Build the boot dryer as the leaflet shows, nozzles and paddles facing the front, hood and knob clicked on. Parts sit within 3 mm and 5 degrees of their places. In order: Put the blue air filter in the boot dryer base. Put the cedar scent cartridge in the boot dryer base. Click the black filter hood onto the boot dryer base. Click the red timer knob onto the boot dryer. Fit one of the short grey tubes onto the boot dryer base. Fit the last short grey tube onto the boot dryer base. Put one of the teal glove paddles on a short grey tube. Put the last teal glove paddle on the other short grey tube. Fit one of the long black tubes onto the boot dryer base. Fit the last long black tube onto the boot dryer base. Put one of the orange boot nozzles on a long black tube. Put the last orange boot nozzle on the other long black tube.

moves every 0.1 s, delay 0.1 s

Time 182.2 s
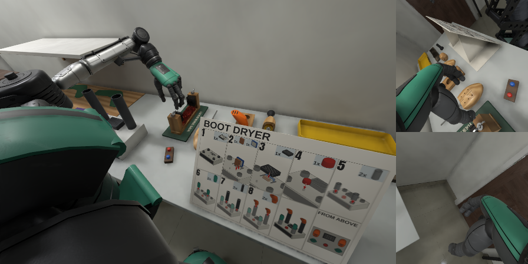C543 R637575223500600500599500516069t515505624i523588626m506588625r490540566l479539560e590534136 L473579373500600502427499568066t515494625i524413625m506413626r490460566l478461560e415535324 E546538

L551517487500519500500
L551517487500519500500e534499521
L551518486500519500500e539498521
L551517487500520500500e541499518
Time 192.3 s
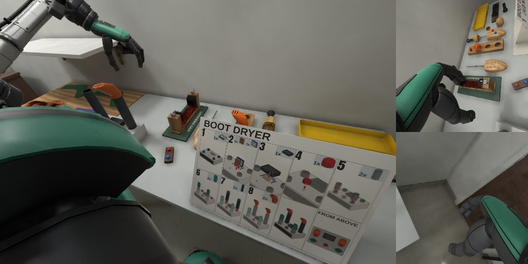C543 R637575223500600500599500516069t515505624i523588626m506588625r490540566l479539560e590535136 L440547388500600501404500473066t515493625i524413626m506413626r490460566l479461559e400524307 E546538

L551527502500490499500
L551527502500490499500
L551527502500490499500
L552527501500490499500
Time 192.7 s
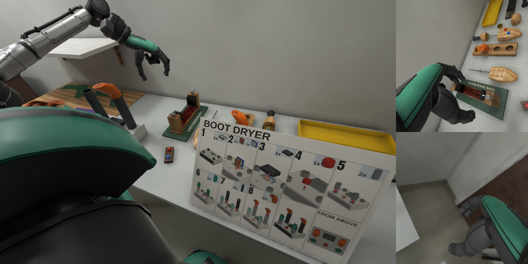C543 R637575223500600500599500516069t515505624i523588626m506588625r490540566l479539560e590535136 L464559389500600501409500458066t515493625i524413626m506413626r490460566l479461559e401525309 E546538

L552526501500491499500
L552526501500491499500
L551526502501490499500
L551526502501490500500
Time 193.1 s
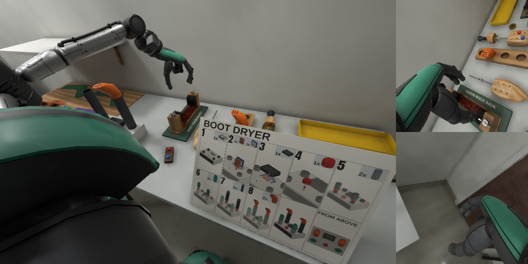C543 R637575223500600500599500516069t515505624i523588626m506588625r490540566l479539560e590535136 L482568389500600500415500448066t515493625i524413626m506413626r490460566l479461559e407528316 E546538

L551526502500490500500
L551526502500490500500
L551526502500491500500
L550526502500491500500
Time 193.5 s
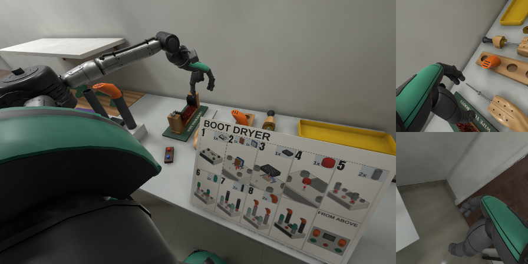C543 R637575223500600500599500516069t515505624i523588626m506588625r490540566l479539560e590535136 L503579390500600500423500436066t515493625i524413626m506413626r490460566l479461559e418538326 E546538

L550526502500490500500
L550526502501490500500
L549527502501491500500e542521515
L546528502500491500500
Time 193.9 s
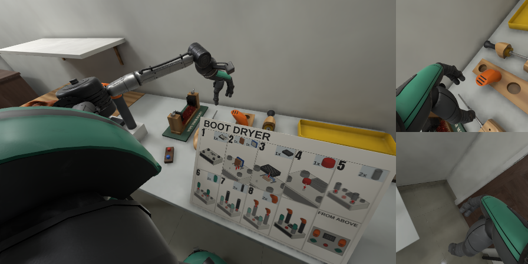C543 R637575223500600500599500516069t515505624i523588626m506588625r490540566l479539560e590535136 L524590391500600499432499426066t515493625i524413626m506413626r490460566l479461559e435548334 E546538

L541527501500492500500
L528522501501494500500
L515516500
L505508500
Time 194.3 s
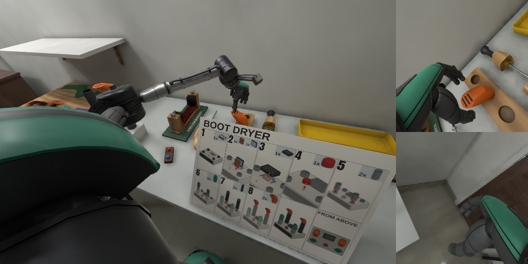C543 R637575223500600500599500516069t515505624i523588626m506588625r490540566l479539560e590534136 L539600391500600499440499420066t515493625i524413626m506413626r490460566l479461559e446554336 E546538

L501503500
hold
hold
L501505500500501500500
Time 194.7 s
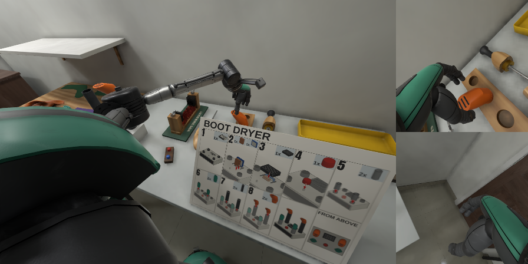C543 R637575223500600500599500516069t515505624i523588626m506588625r490540566l479539560e590534136 L540602391500600500440500420066t515494625i524413626m506413626r490460566l479461559e447554336 E546538

L502511500500502500500t500498500i500502500m500503500
L502521500500502500500t500496500i500505500m500505500
L501527501t500496500
L501526500500501500500t500496500i500505500m500505500
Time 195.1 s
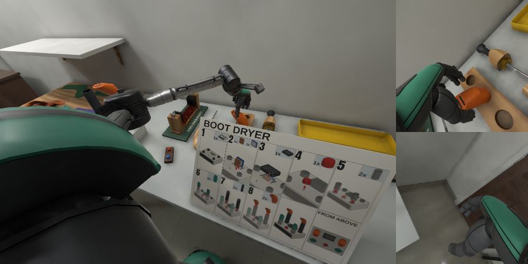C543 R637575223500600500599500516069t515505624i523588626m506588625r490540566l479539560e590535136 L540609392500600500438500421059t515491625i524417626m506417626r490460566l479461559e448557335 E546538

L500518500t500496500i500505500m500505500
L499509500t500496500i500505500m500506500
Lt500496500i500505500m500506500
Lt500496500i500505500m500506500
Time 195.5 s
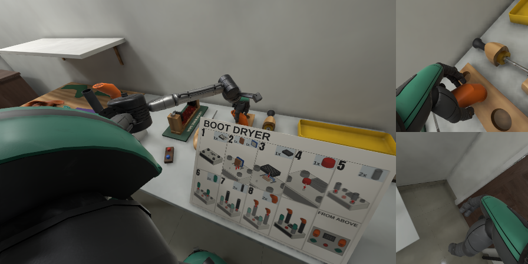C543 R637575223500600500599500516069t515505624i523588626m506588625r490540566l479539560e590535136 L540614391500600500438500422048t515486625i524423626m506423626r490460566l479461559e448559335 E546538

Lt500496500i500505500m500506500
Lt500501500i500506500m500501499
Lt500495500i499502500m500503499
Lt501483497i499507498m500508497r500500498l500499499
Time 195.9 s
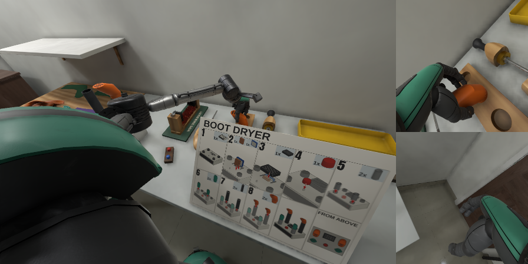C543 R637575223500600500599500516069t515505624i523588626m506588625r490540566l479539560e590535136 L540614391500600500438500422046t515487625i524426626m506426625r490460566l479461559e448559335 E546538

Lt502472494i498511497m500513496r500500497l501500497
L500498500t502470492i499514496m500515495
L500492500t502471493i498515497m500516495r500500497l501499497
L500483500t501471493r500500497l501499498
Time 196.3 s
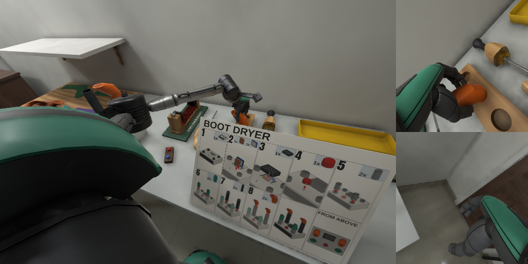C543 R637575223500600500599500516069t515505624i523588626m506588625r490540566l479539560e590534136 L540612391500600500438500422042t516483624i524426625m507426625r490460562l479460556e448558335 E546538

L500469500l500500498
L498457500500499500500m499516495r500500497l500500498
L493448500500498500500e493481504
L487446500500497500500r500499497l500499498
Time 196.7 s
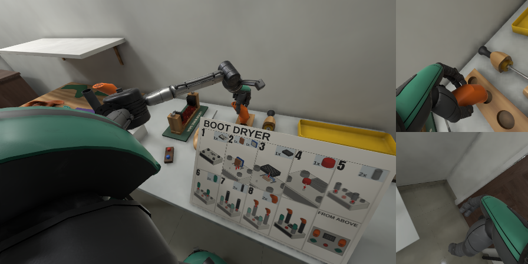C543 R637575223500600500599500516069t515505624i523588626m506588625r490540566l479539560e590534136 L539597392500600500439500421042t515483624i523427625m506426625r490460559l479460554e447553336 E546538

L479447501500495500500
L472451502499493500500
L464455503499491500500r500499498l500499499
L459459503499490500500
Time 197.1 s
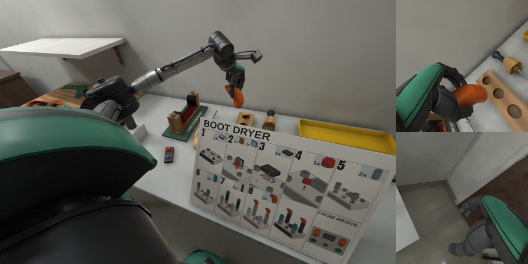C543 R637575223500600500599500516069t515505624i523588626m506588625r490540566l479539560e590535136 L528577392500600500447500415042t515483624i523427625m506426625r490459557l478459552e439546336 E546538

L455465503500489501500
L453468504500488500500r499498499l500499499
L450472504500487500500
L448475504499487500500
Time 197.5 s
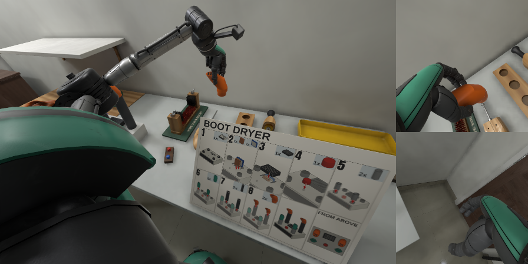C543 R637575223500600500599500516069t515505624i523588626m506588625r490540566l479539560e590535136 L509563394501600500462500408042t515483624i523427625m506426625r490457556l478458551e427540332 E546538

L447478504499487501500
L447480504500487501500
L446482504500486500500
L445484504500486500500
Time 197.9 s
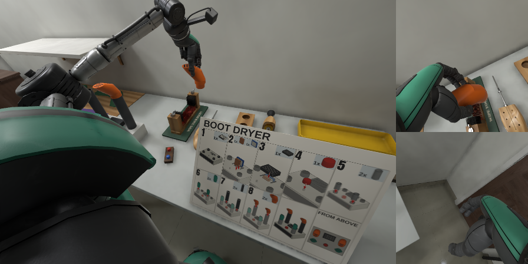C543 R637575223500600500599500516069t515505624i523588626m506588625r490540566l479539560e590534136 L487555396500600500480500402042t515483624i523427625m506426625r490457556l478458551e415534324 E546538

L445485504499486500500
L445486504500486500500
L444488504500486500500e481491480
L443489504500486501500e483492480
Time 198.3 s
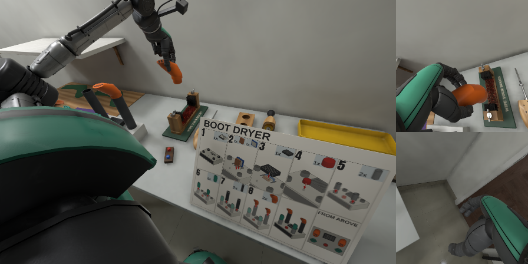C543 R638575223500600500599500516069t515505624i523588626m506588625r490540566l479539560e590535136 L461549398501600500503500400042t515483624i523427625m506426625r490457556l478458551e406528316 E546538

L444490504500486501500e486493482
L444492504499486501500
L444492505500485500500
L444492505500485500500
